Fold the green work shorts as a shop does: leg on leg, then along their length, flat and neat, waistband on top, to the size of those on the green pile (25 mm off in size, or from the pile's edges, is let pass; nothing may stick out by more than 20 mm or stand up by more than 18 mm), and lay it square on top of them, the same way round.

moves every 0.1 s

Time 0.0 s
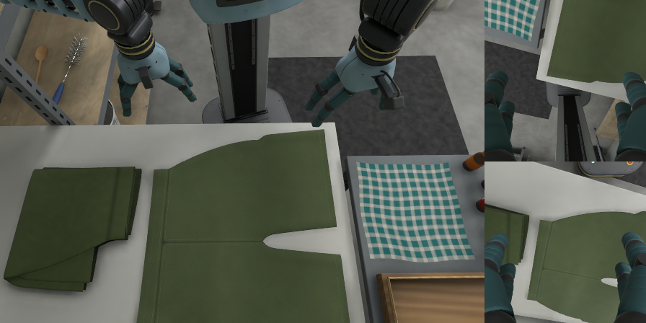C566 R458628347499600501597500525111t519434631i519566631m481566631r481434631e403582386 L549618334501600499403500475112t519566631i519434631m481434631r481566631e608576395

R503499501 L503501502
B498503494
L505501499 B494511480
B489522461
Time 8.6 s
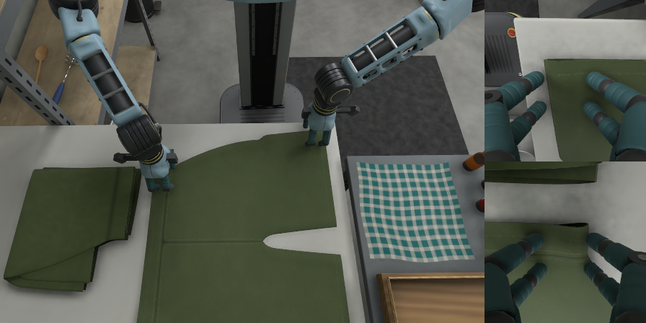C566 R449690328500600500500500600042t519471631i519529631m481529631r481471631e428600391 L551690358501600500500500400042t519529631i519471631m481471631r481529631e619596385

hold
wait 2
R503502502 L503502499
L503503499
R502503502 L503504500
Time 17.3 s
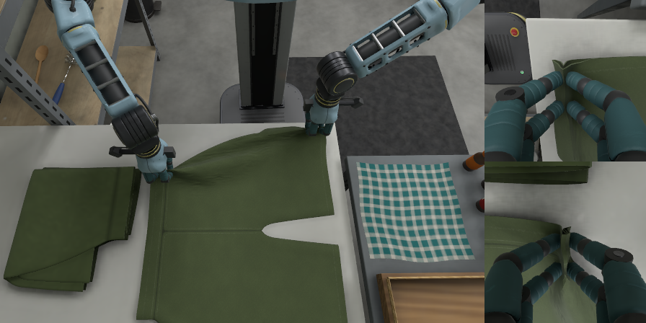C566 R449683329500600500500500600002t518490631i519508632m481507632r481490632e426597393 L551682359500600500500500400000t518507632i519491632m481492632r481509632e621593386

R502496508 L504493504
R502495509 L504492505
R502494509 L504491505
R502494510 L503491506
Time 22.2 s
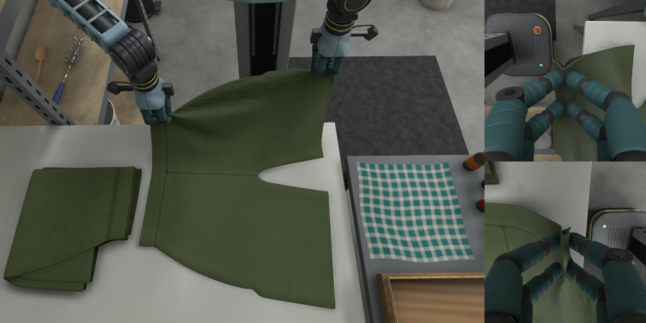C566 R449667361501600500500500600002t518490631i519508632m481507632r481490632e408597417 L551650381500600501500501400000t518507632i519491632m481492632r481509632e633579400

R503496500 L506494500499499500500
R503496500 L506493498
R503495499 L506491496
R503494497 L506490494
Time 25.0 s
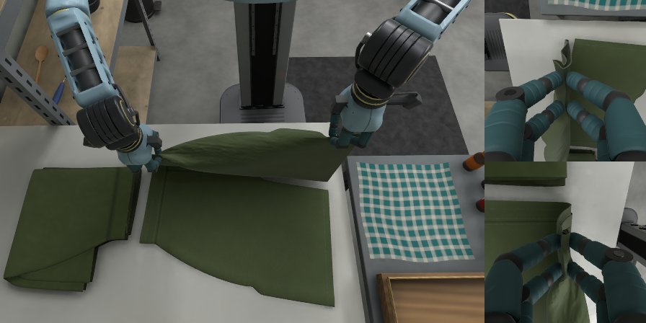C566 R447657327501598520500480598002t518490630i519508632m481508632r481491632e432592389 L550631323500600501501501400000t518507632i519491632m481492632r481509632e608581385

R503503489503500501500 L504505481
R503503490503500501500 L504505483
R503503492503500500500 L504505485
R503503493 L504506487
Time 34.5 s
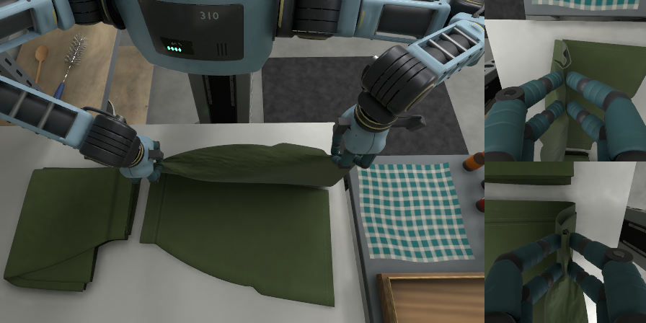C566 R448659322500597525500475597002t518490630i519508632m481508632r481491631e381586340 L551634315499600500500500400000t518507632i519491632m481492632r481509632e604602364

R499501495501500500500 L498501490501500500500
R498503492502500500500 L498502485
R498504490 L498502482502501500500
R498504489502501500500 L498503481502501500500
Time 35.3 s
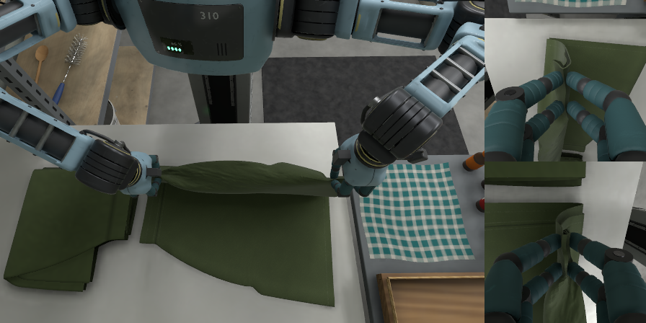C566 R447661315501595530501470595002t518490630i519508632m481508632r481491631e384589338 L549636302499600506499506400000t518507632i519491632m481492632r481509632e601595355

R497506486503500500500 L497509475502501499500
R498507486503500500500 L497510474502501499500
R498508486503501500500 L497511474503501500500
R498508486503501500500 L497513474503500500500e486490477
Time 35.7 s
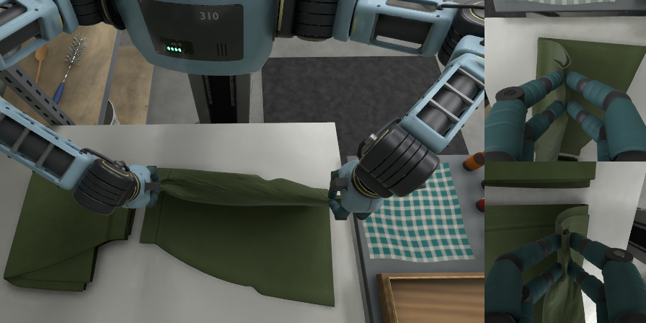C566 R447664310501594534502466594001t518490630i519508632m481508632r481491631e386591335 L548640293500600510498510400000t518507632i519491632m481492632r481509632e597592348

R497509487503501500500 L497513474503500500500
R497509487503500500500 L497514473502501500500
R497510487503500500500 L497516473502501500500
R498510488503501500500 L497519473502501500500
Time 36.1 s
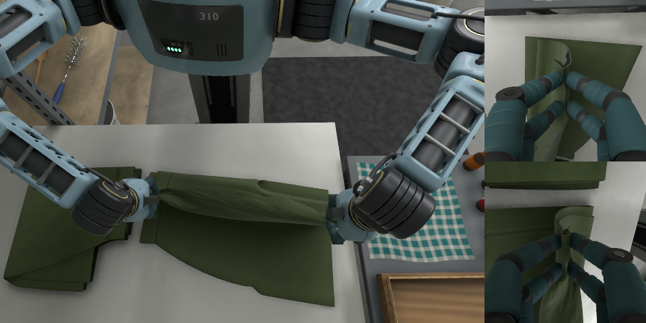C566 R446667306501592538502462592001t518491630i519508632m481508632r481491631e389594333 L547646284500599514497514401000t518507632i519491632m481492632r481509632e592590340

R497511488503501500500 L497521474503501500500
R497511489 L497524474503501499500
R497512489502500500500 L497525475503501499500
R497512489502501500500 L496527476502501500500
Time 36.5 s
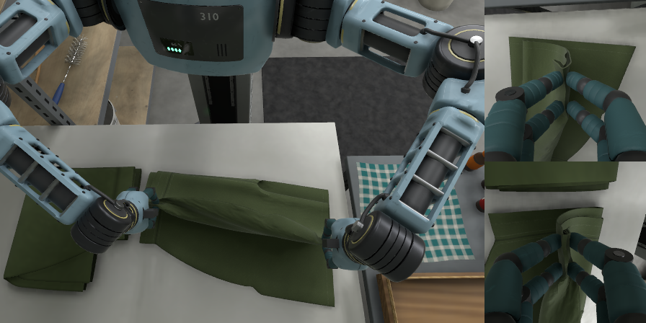C566 R445671301502591541503459591001t518491630i519508632m481508632r481491631e392598331 L546654275501598518496518402000t518507632i519491632m481492632r481509632e585591332

R498513490503501500500 L496527477502501500500
R498512491503501500500 L497528479502501500500
R498512492503500500500 L497527482502501500500
R498511492502500500500 L498526484502501500500
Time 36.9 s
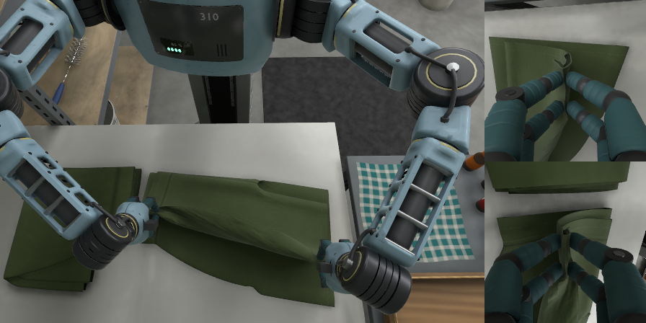C566 R444675298502589545504455589001t518491630i519508632m481508632r481491631e395602329 L544664268501598521495521402000t518507632i519491632m481492632r481509631e577595325

R498511493 L498524486502501500500
R498511493501501500500 L498523488
R498511494 L498522490501500499500
R498510495 L498521491501500499500
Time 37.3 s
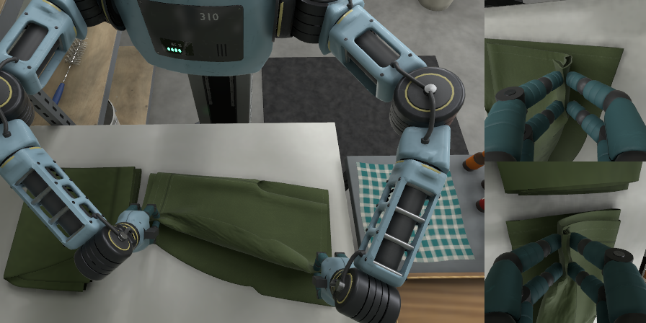C566 R444679295503589546504454588001t518491630i519508632m481508632r481491631e399605328 L544672263501597524495524403000t518507632i519491632m481492632r481509631e571599320

R498509495501500500500 L498520492
R498509496 L498519493501501500500
R499509496 L498519494501501500500
R499508497 L499517495
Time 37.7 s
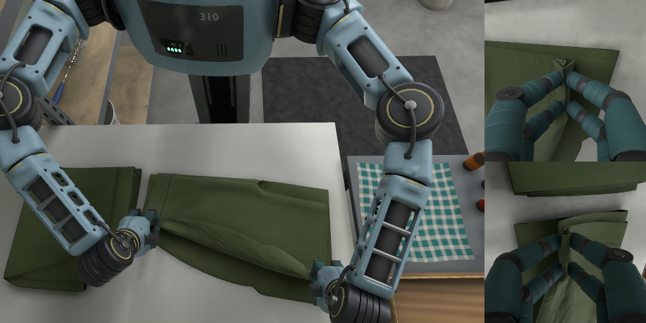C566 R444682293503588547504453588001t518491630i519508632m481508632r481491631e401607327 L543679261501597526494526404000t518507632i519491632m481492632r481509631e566604317

R499507497500500500500 L499516496501500500500
R499506498 L499514497
R499505498 L499512498
R499504500500500500500 L499508500500500499500
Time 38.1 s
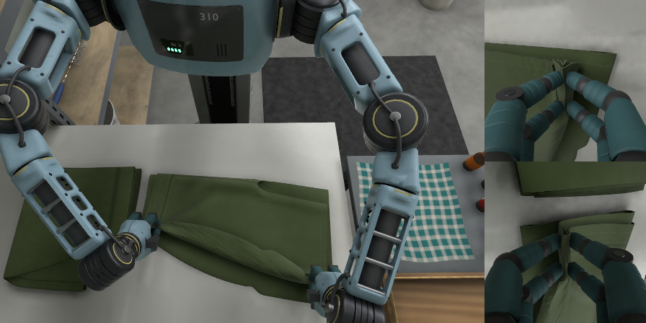C566 R444685292503588548504452588001t518491630i519508632m481508632r481491631e403609327 L543684259501596527494527404000t518507632i519491632m481492632r481509631e562607316

hold
R499500501
hold
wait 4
R498499503 L498498502
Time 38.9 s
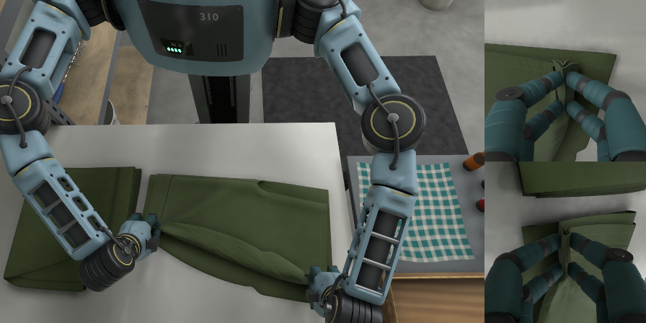C566 R444685292503588548504452588001t518491630i519508632m481508632r481491631e403610327 L543684259502596526494527404000t518507632i519491632m481492632r481509631e562608315

R496499503 L497497503
R496499503
hold
hold
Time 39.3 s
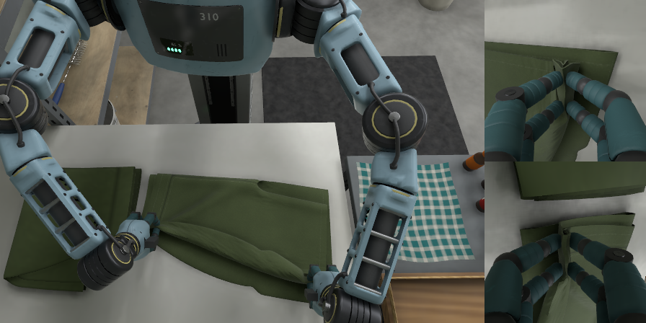C566 R443685293503588548504452588001t518491630i519508632m481508632r481491631e402609327 L542684259502596526494526404000t518507632i519491632m481492632r481509631e562608316

L499499502
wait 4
R499497503 L500494503
R500494504 L500489506499500500500
R500492505499500500500 L501484508
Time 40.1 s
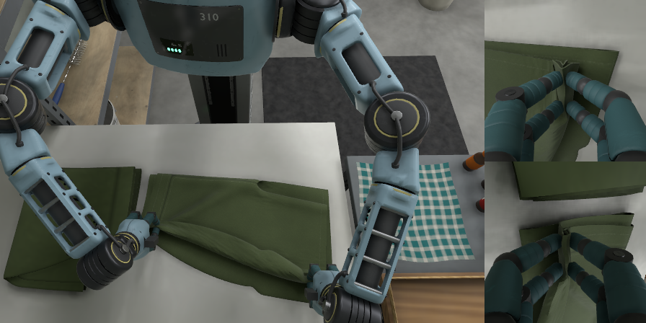C566 R443684293503588548504452588001t518491630i519508632m481508632r481491631e402609327 L542683260502596526494526404000t518507632i519491632m481492632r481509631e563607316

R500490506 L501482510498500500500e512485506
R500489507 L502479511
R500489508499500500500 L502477513498500500500
R501488510498500500500 L502476516
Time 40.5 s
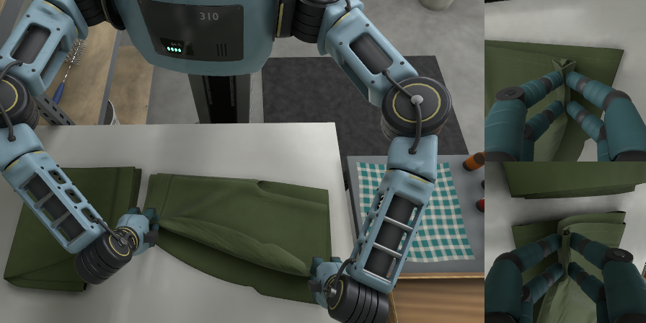C566 R443681295503588547505453588001t518491630i519508632m481508632r481491631e399606328 L543676263502597524494524403000t518507632i519491632m481492632r481509631e569601319

R501487511 L502474517498500501500
R501486512498500500500 L502472519498500501500
R501485512 L502471521497500501500
R500485513498499500500 L502470523498499500500
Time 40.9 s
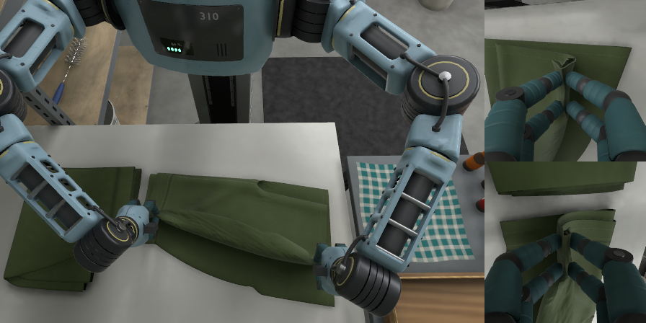C566 R444677298503590544505455589001t518490630i519508632m481508632r481491631e395603329 L544668268501598521494521402000t518507632i519491632m481492632r481509631e577596324

R500485514498499500500 L502470525498499500500
R500485515497499500500e490485505 L502470527498499500500
R500485516 L502470529497500500500
R500484516497500500500 L502470531497500500500
